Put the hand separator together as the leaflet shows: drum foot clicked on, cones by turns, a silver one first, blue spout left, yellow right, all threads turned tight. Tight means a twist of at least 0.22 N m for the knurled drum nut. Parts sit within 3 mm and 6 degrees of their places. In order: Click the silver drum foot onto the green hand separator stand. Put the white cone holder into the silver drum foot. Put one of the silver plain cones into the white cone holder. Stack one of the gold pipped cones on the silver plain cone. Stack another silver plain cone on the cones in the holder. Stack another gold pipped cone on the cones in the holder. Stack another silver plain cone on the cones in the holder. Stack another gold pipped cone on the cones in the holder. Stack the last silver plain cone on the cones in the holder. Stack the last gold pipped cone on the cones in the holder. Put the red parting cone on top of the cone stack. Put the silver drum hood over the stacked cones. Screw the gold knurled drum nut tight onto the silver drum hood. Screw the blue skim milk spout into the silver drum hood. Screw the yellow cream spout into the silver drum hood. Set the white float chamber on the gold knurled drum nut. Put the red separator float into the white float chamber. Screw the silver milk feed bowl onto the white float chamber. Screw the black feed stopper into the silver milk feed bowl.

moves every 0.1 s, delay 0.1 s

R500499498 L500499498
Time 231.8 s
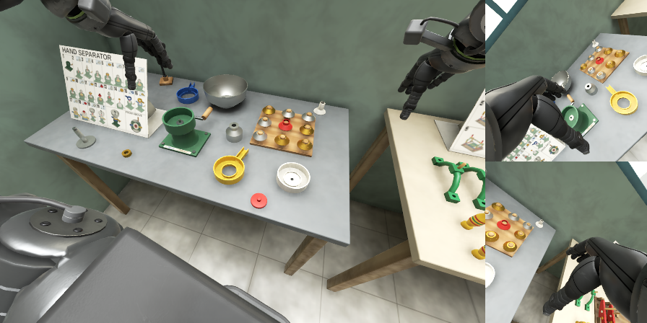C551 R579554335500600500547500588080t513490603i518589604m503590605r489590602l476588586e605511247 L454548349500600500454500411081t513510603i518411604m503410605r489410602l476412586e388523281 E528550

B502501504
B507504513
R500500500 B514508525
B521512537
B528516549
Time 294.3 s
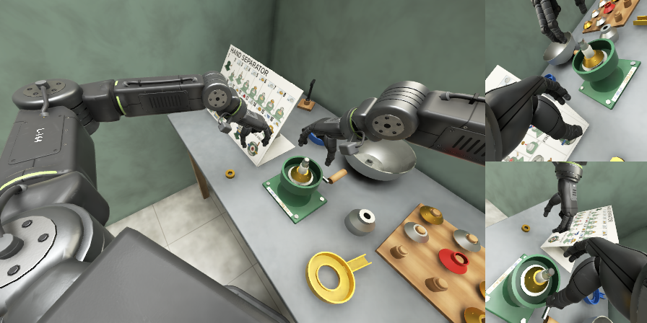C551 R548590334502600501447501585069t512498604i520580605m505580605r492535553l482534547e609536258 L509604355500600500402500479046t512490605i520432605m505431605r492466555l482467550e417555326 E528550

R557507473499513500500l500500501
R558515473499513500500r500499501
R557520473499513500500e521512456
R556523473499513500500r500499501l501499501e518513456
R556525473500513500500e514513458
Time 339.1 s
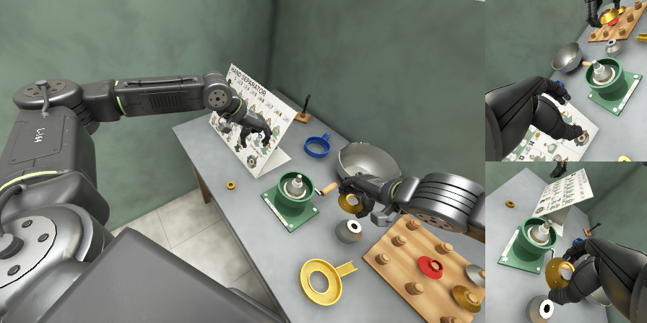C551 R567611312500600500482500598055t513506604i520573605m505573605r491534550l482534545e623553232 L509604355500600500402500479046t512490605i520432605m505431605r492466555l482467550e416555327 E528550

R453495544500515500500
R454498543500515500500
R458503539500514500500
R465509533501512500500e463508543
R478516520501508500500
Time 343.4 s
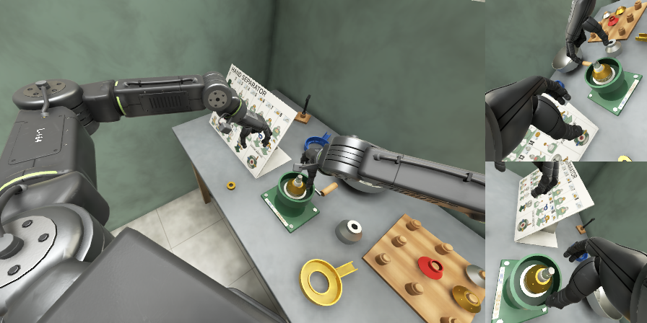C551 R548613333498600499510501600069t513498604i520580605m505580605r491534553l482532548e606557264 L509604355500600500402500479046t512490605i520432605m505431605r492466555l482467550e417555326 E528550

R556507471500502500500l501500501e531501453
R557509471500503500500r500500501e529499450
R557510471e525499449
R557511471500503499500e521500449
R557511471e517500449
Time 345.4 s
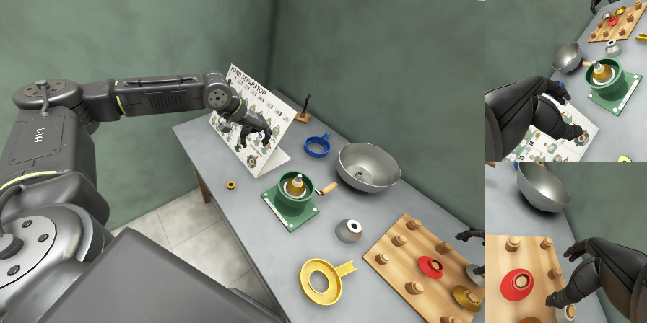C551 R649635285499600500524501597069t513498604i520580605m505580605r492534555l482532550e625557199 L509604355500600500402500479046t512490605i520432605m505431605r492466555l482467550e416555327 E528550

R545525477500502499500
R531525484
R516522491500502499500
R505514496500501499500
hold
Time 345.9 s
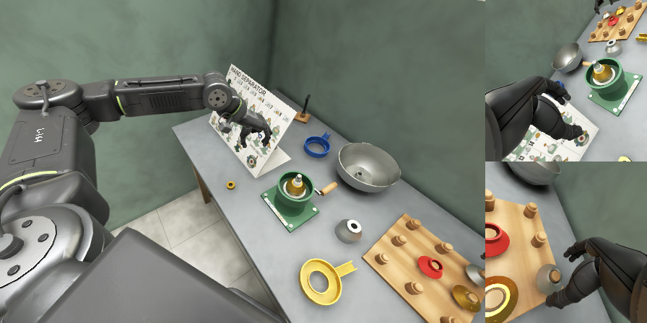C551 R666646276499600500527500596069t513498604i520580605m505580605r492534555l482532550e624563203 L509604355500600500402500479046t512490605i520432605m505431605r492466555l482467550e416555327 E528550

hold
R499499500
hold
R499500500
R498501502
R497504504
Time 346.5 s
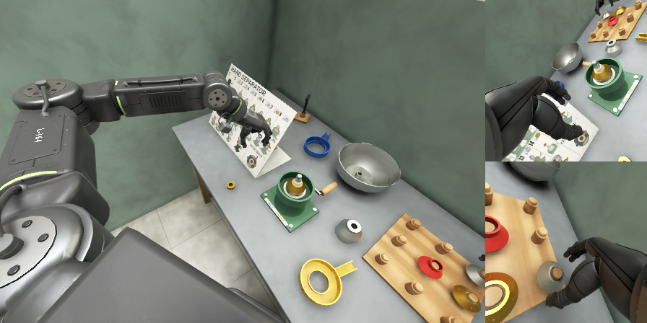C551 R667648276500600500527500596069t513498604i520580605m505580605r492534555l482532550e625564204 L509604355500600500402500479046t512490605i520432605m505431605r492466555l482467550e416555327 E528550

R497510503
R498515501
R499517500
R499516500
R499510499
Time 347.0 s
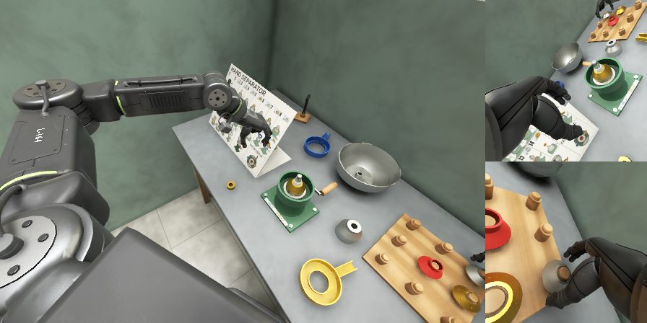C551 R666654277500600500527500596069t513498604i520580605m505580605r492534555l482532550e624567206 L509604355500600500402500479046t512490605i520432605m505431605r492466555l482467550e416555327 E528550

R499504499
hold
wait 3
R498499500
hold
R498498500
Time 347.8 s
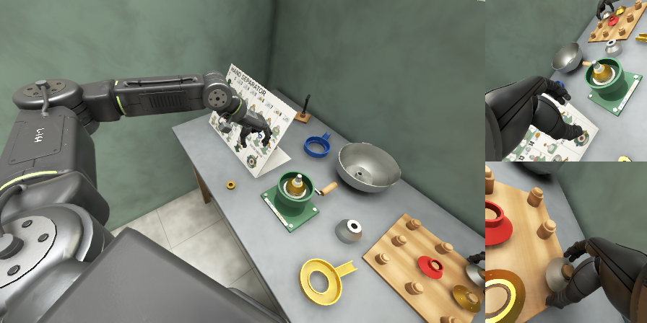C551 R666656277500600500527500596069t513498604i520580605m505580605r492534555l482532550e624569207 L509604355500600500402500479046t512490605i520432605m505431605r492466555l482467550e416555327 E528550

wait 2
R499499500
hold
Rt500506500i500494500m500495500
R500499498500499499500
Rt500506500i500494500m500495500
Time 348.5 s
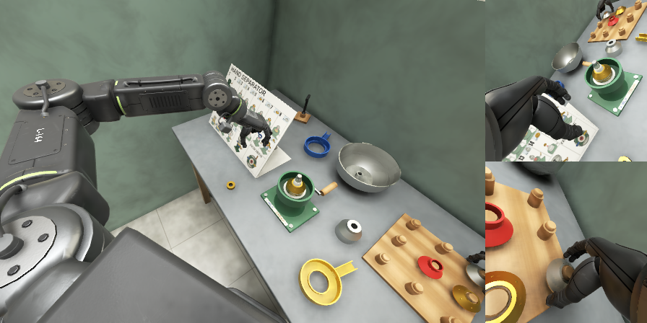C551 R666656278500600500527500596064t513501604i520577605m505578605r492534555l482532550e624569207 L509604355500600500402500479046t512490605i520432605m505431605r492466555l482467550e416555327 E528550

Rt500506500i500495500m500495500
Rt500502500i500498500m500499500
Rt500507500i500496500m500497500r500500499l500501499
Rr500500497l500500498
Rt500507500i499496500m500497500
R500493500t500507500i499495500m500496500l500500498
R500483500r500500498l501500498
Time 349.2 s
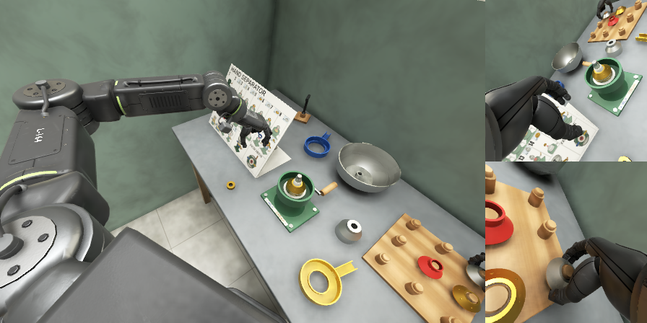C551 R666656277500600500527500596055t513506604i520573605m505574605r492534553l482533548e624569207 L509604355500600500402500479046t512490605i520432605m505431605r492466555l482467550e416555327 E528550

R496470501m500497500r500500498
R490459503
R479455508
R466457515
R455463520e501480491
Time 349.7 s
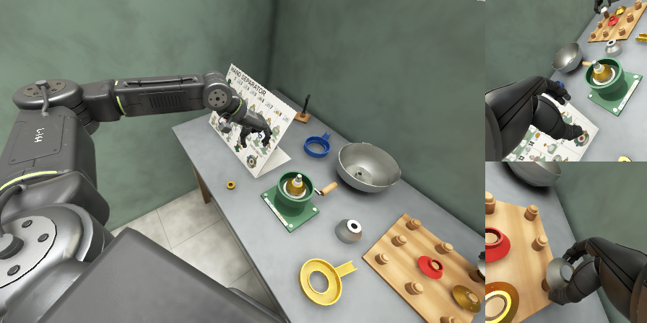C551 R664643279501600500527500596054t512505604i520572605m505573605r492534551l483533546e625561202 L509604355500600500402500479046t512490605i520432605m505431605r492466555l482467550e416555327 E528550

R448469524t501507500i500496500r500501499l500501499
R445474525500500501500
R444477526
R443479526
R443481526
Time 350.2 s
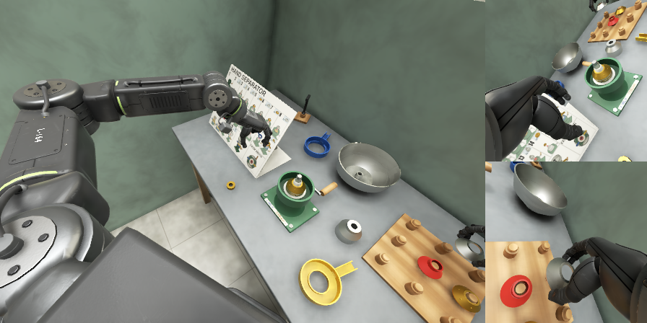C551 R642629289501600500527500596054t513505604i520572605m505573605r492535550l482534545e625555199 L509604355500600500402500479046t512490605i520432605m505431605r492466555l482467550e416555327 E528550

R442483526
R442484527
R442485527e503497532
R443486526e501496538
R443487526
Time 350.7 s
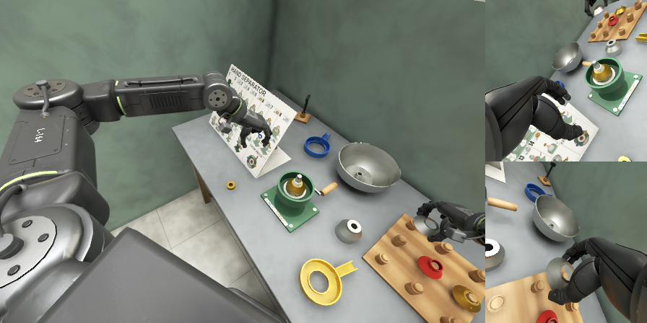C551 R616622301501600500527500596054t513505604i520572605m505573605r492535550l482534545e626555208 L509604355500600500402500479046t512490605i520432605m505431605r492466555l482467550e416555327 E528550

R442487526
R442488526
R442489527e490500553
R442490527e487498554
R442490526e481498557
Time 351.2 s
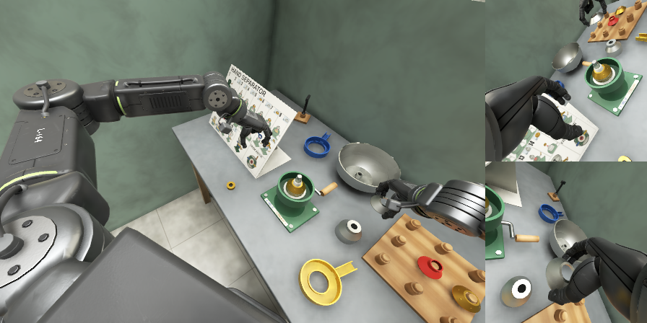C551 R590617313500600500527500596054t513505604i520572605m505573605r492535550l482534545e624555229 L509604355500600500402500479046t512490605i520432605m505431605r492466555l482467550e416555327 E528550

R442490526e478500555
R442491526501500501500e473499555
R441493526e469498554
R442494526e463492554
R444496525e460485550
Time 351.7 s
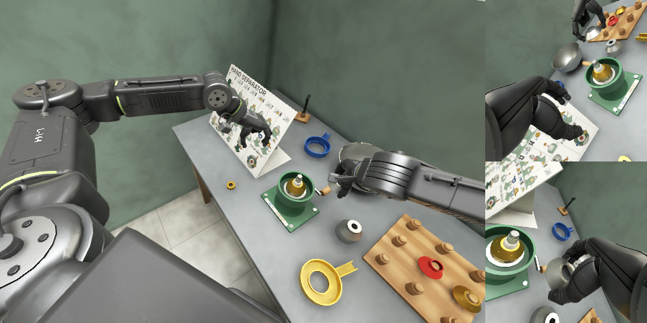C551 R564612326500600500527500596054t513505604i520572605m505573605r492535550l482534545e614553253 L509604355500600500402500479046t512490605i520432605m505431605r492466555l482467550e416555327 E528550

R449498523e458483545
R460505517e466492533
R476514510
R490522504
R498526500
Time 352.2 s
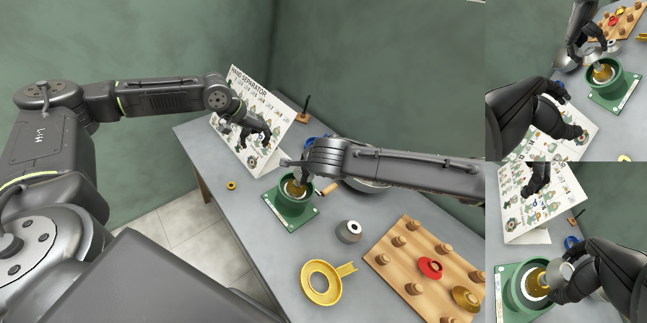C551 R544615335500600500527500596054t513505604i520572605m505573605r492535550l482534545e599550271 L509605355500600500402500479046t512490605i520432605m505431605r492466555l482467550e417555326 E528550

R500521499
R500512498
hold
hold
hold
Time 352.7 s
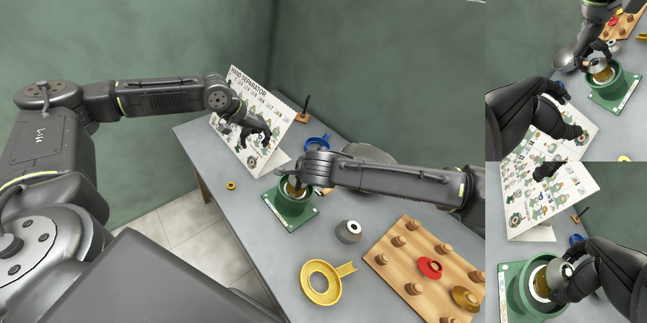C551 R543623336500600500527500596054t513505604i520572605m505573605r492535550l482534545e597555272 L509605355500600500402500479046t512490605i520432605m505431605r492466555l482467550e416555326 E528550

hold
hold
hold
R501499498
R502499498
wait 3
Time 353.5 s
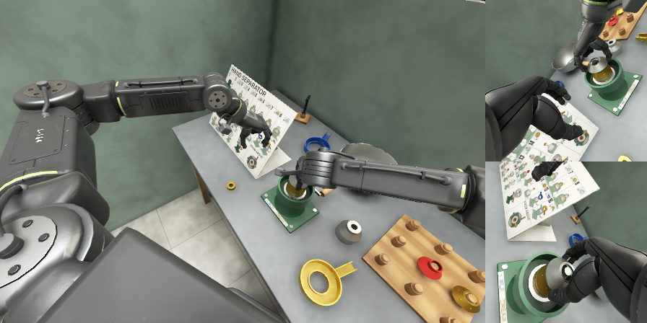C551 R543623336500600500527500596054t513505604i520572605m505573605r492535550l482534545e598555272 L509605355500600500402500479046t512490605i520432605m505431605r492466555l482467550e416555326 E528550

R500504499499501499500
R500509499499501498500
R499511499499500498500
R500511500499500498500
R500511500e496503503
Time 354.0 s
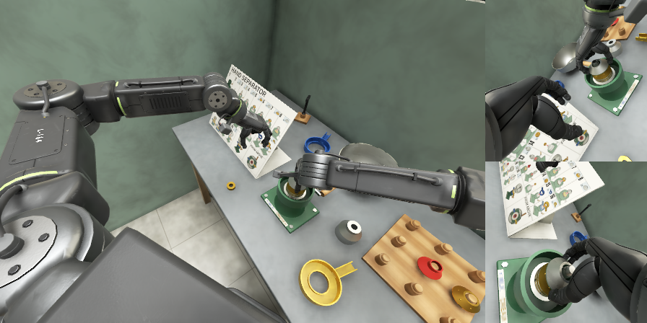C551 R543626336502600499528501596054t513505604i520572605m505573605r492535550l482534545e596557273 L509605355500600500402500479046t512490605i520432605m505431605r492466555l482467550e416555326 E528550

R500511499500500499500
R500510498
R501508498
hold
R501502499
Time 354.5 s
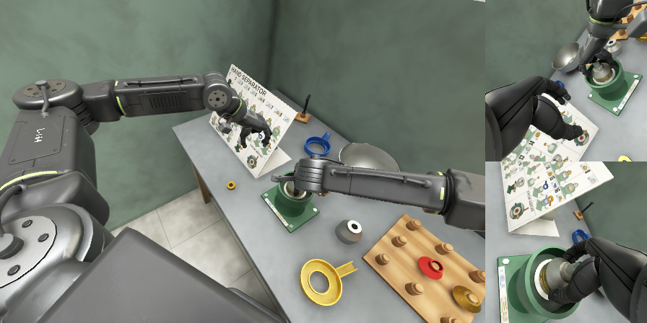C551 R543630336503600499527501596054t513505604i520572605m505573605r492535550l482534545e595558274 L509604355500600500402500479046t512490605i520432605m505431605r492466555l482467550e416555326 E528550

hold
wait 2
Rt500504500i500498500m500498500
R500499498500499500500t500499500i500500501m500499500
Ri500501500m500501500
R500497499t500498500i500502500m500502500
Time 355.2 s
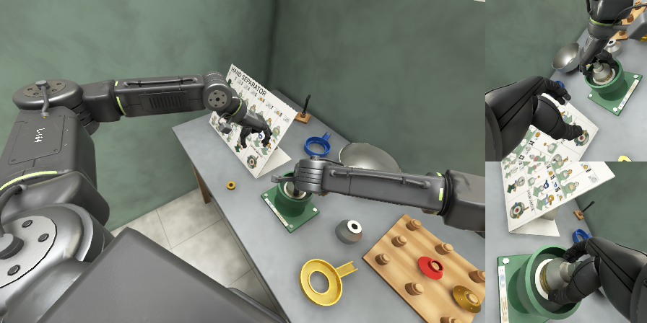C551 R543630336503600499527501596056t513504604i520573605m505573605r492535550l482534545e595559274 L509604355500600500402500479046t512490605i520432605m505431605r492466555l482467550e416555326 E528550

R500488499t500498500i500503499m500503500
R500476499t500497500i500503500m500503500
R501462499t500495500i500506500m500505500r500500502l500500501e505477498
R502455498r500500503e506473496
R507462494e510476492
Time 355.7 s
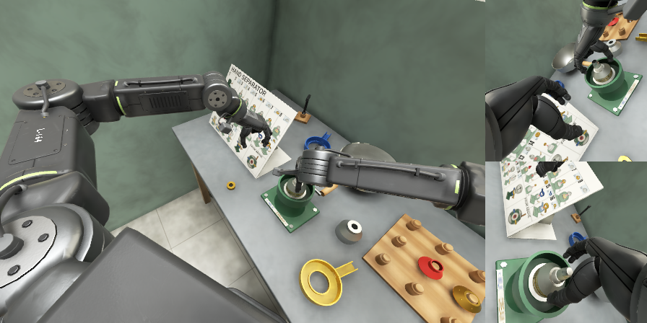C551 R543621336503600499527500596065t513500604i520578605m505578605r492535551l482534546e596554273 L509604355500600500402500479046t512490605i520432605m505431605r492466555l482467550e416555326 E528550

R515475488500499500500l500500501e515484487
R528490479r500500502l500500501e525492477
R541498471500498501500l500500501e536496464
R549505465500498501500l500500501e539500456
R553508462500497500500r500500501l500500501e538501450
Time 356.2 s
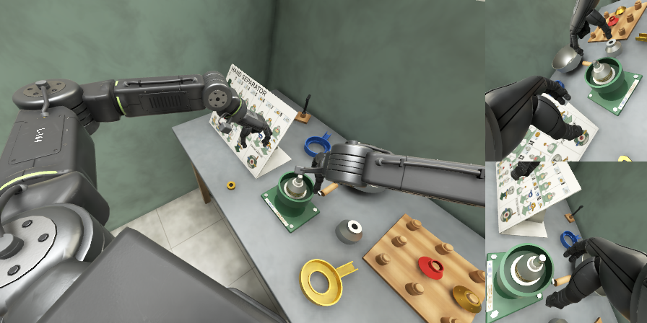C551 R554613328502600499525500597069t513498604i520580605m505580605r492535554l482534547e605547265 L510604355500600500402500479046t512490605i520432605m505431605r492466555l482467550e417555326 E528550

R553511462l500500501e536503446
R553511462500498500500r500499501l500500501e533504441
R552512462500498500500l501499502e527503441
R552513462499498500500
R552513463499498500500l500500501
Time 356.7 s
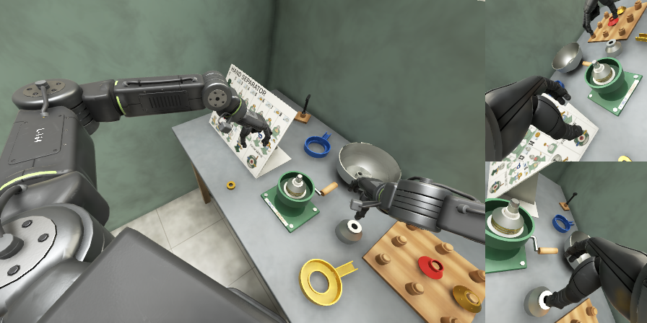C551 R578618312502600500521499598069t513498604i520580605m505580605r492534555l482533549e621548240 L509604355500600500402500479046t512490605i520432605m505431605r492466555l482467550e416555327 E528550

R552513463500498501500
R552514463500498501500
R552514463500498500500
R551515463500498500500
R551516463500498500500
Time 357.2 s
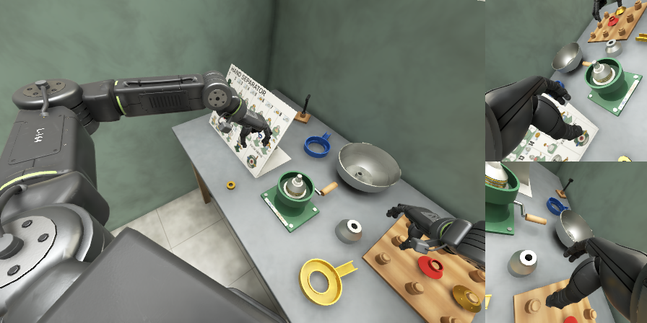C551 R601624296501600500518500598069t513498604i520580605m505580605r492534555l482533550e626551212 L509604355500600500402500479046t512490605i520432605m505431605r492466555l482467550e416555327 E528550

R551516464500498500500
R551517464500498500500
R551517464500498500500
R551519464500498500500
R551520464500498500500
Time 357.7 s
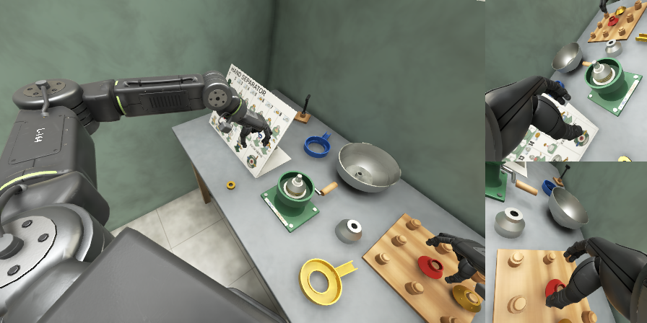C551 R625632280500600500514500599069t513498604i520580605m505580605r492534555l482533550e623554191 L509604355500600500402500479046t512490605i520432605m505431605r492466555l482467550e416555327 E528550

R550521465500498499500
R547524467500498499500
R541526470500498499500
R529526479
R517523488500499499500
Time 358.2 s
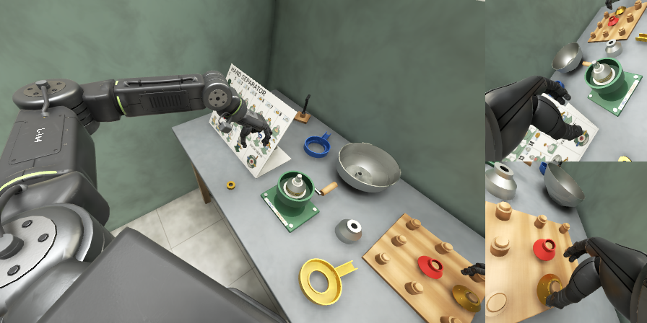C551 R646643265500600500511500599069t513498604i520580605m505580605r492534555l482533550e621556186 L509604355500600500402500479046t512490605i520432605m505431605r492466555l482467550e416555327 E528550

R506515495
hold
hold
R499499500
hold
hold
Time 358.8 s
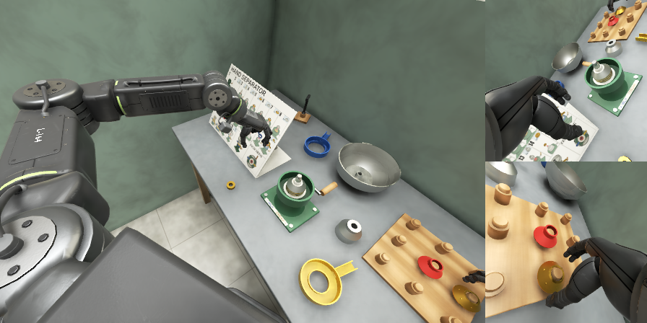C551 R649648264501600500511500599069t513498604i520580605m505580605r492534555l482533550e622557189 L509604355500600500402500479046t512490605i520432605m505431605r492466555l482467550e416555327 E528550

R498501501
R498504503
R498509502
R498514501
R499516500
R499516499
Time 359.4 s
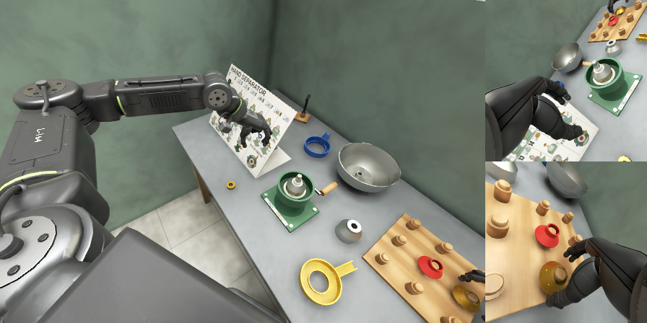C551 R648651264500600500511500599069t513498604i520580605m505580605r492534555l482533550e623558191 L509604355500600500402500479046t512490605i520432605m505431605r492466555l482467550e416555327 E528550

R499510500500500500500
hold
hold
R499499499
hold
Rt500504500i500497500m500497500
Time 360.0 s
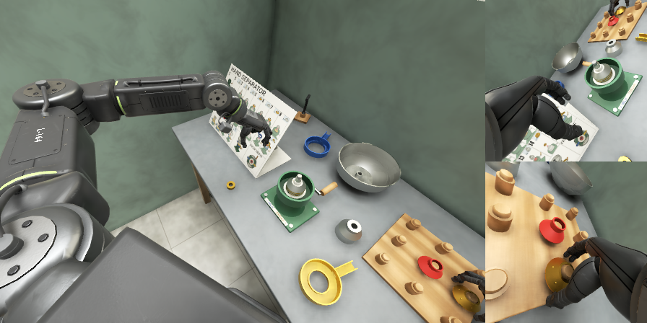C551 R648656264500600500511500599069t513498604i520580605m505580605r492534555l482533550e623560194 L509604355500600500402500479046t512490605i520432605m505431605r492466555l482467550e416555327 E528550

R499499499500499500500t500506500i500494500m500495500
Rt500506500
R500500499500499500500t500506500i500494500m500495500
Rt500505500i500495500m500495500
Ri499497500m500498499
R499499499t500507500i499497500m500498499r500500498l501500498
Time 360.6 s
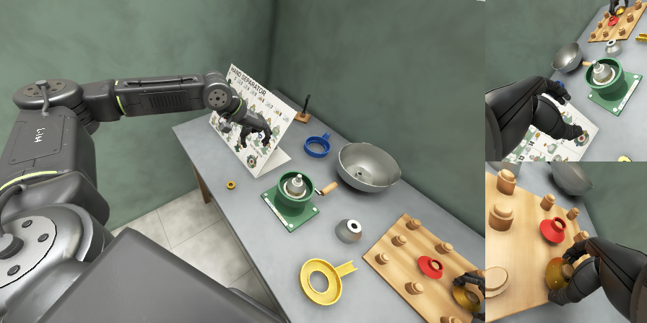C551 R648656264500600500509500600056t513505604i520573605m505573605r492534555l482533550e623561194 L509604355500600500402500479046t512490605i520432605m505431605r492466555l482467550e416555327 E528550

hold
R499497499t500508500i500496500m500497500r500500497
R499488499l500500498
R498476500r500500498l500500498
R494462504
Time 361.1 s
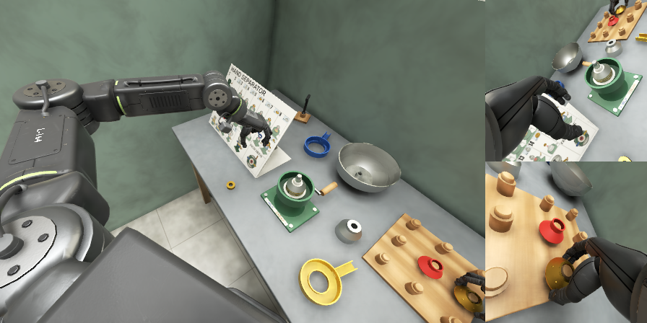C551 R648654264500600500509500600055t512506604i520573605m505574605r492534553l482533547e623560193 L509604355500600500402500479046t512490605i520432605m505431605r492466555l482467550e416555327 E528550

R487454508t501507500r500501498l500501498
R475453516
R464458523
R456464529
R452469532
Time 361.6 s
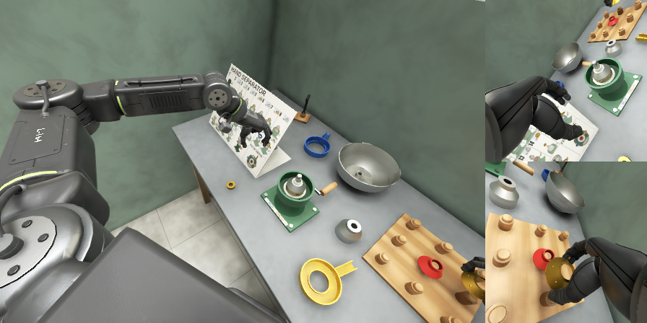C551 R639635271501600500509500600055t513506604i520573605m505573605r492534550l482534545e621555185 L509604355500600500402500479046t512490605i520432605m505431605r492466555l482467550e416555327 E528550

R450473533
R449475533
R449477534
R448479535
R448481535
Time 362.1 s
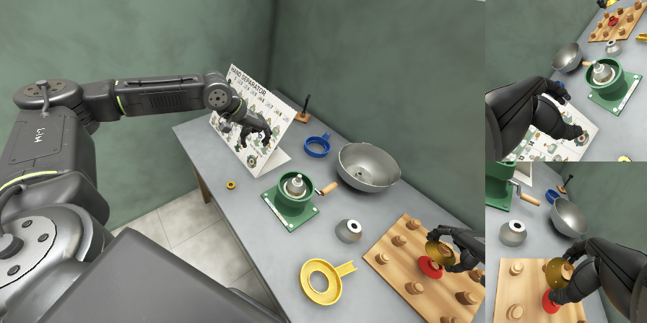C551 R617623286501600500510500600055t513506604i520573605m505573605r492534550l482534545e623554191 L509604355500600500402500479046t512490605i520432605m505431605r492466555l482467550e416555327 E528550

R447483534e508494547
R447483534e505492552
R447484534e502493557
R447485535e498493560
R447486535
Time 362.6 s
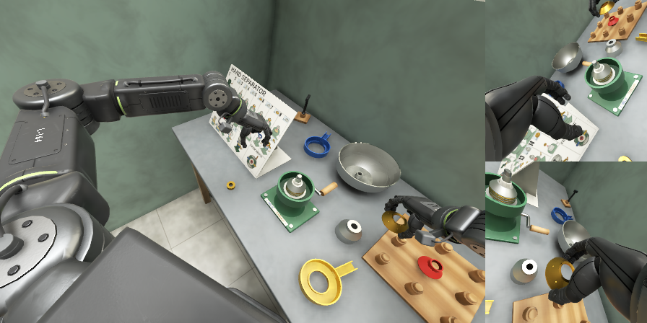C551 R593616302501600500510500600055t513506604i520573605m505573605r492534550l482534545e626551212 L509604355500600500402500479046t512490605i520432605m505431605r492466555l482467550e416555327 E528550

R447487535
R446488535
R446490535e479498562
R446491535e474497561
R447492535e470497558
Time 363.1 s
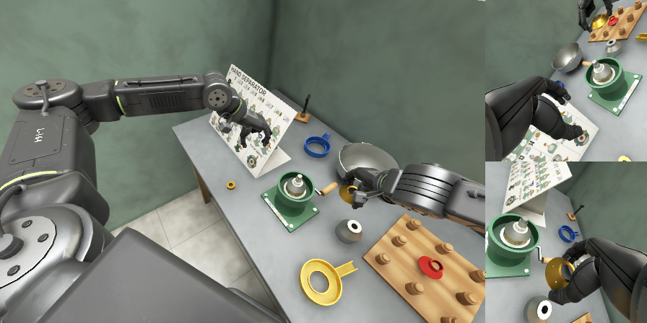C551 R569610318501600500510500600055t513506604i520573605m505573605r492534550l482534545e621549240 L509604355500600500402500479046t512490605i520432605m505431605r492466555l482467550e416555327 E528550

R447494535e466499555
R449500533e464503550
R453506530e463506544
R467515521501501500500
R481524512
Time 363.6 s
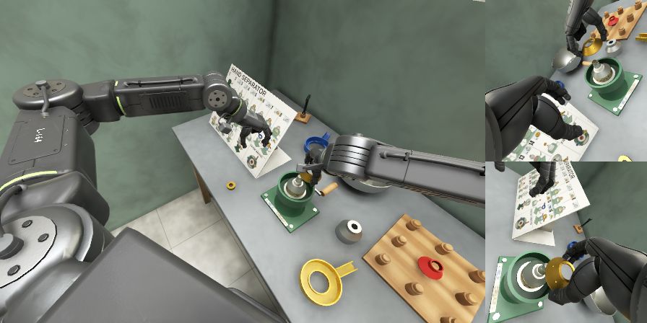C551 R546611333501600499510501600055t513506604i520573605m505573605r492534550l482534545e606549264 L509604355500600500402500479046t512490605i520432605m505431605r492466555l482467550e416555326 E528550

R493528504
R499527500
R501518498
hold
hold
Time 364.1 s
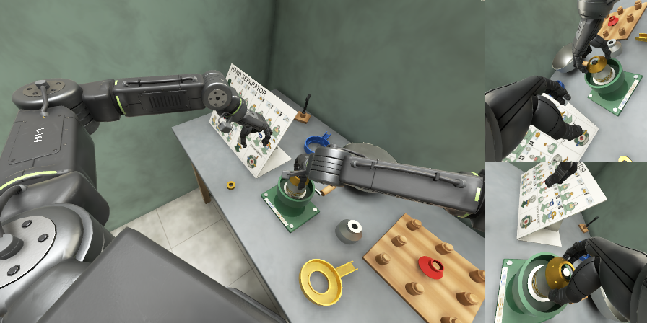C551 R543621336501600500510500599055t513506604i520573605m505573605r492534550l482534545e600556269 L509604355500600500402500479046t512490605i520432605m505431605r492466555l482467550e416555326 E528550

hold
hold
R501506499500500501500
R501513499500500502500
R501516499
R501515499500500501500
